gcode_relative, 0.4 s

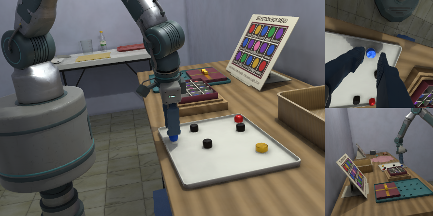R 331 -384 49, 8 22 -97, 32 92 23, 31. Base. Camera -7 -1086 376, 39 86 -33, 89 -44 -11

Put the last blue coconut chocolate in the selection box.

G91 G1 X1.0 Y0.4 Z-13.5
